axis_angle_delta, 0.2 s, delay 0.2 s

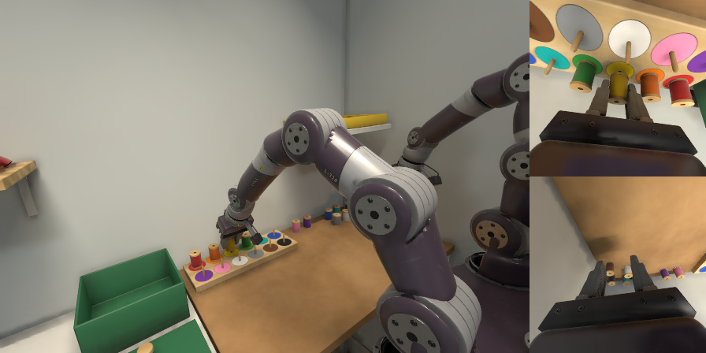R 361 -259 935, 35 -1 -94, -1 100 -1, 44. L 596 246 861, 55 1 -83, -1 100 0, 31. Base. Camera -58 519 1246, 81 -52 -25, -55 -83 -7

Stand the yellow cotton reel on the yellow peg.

right position: 0.0 0.0 0.0
left position: 0.0 0.0 -1.2; rotation: 0.15 -0.96 0.23 0.1; gripper: 2.8
base: 0.0 0.0 0.0
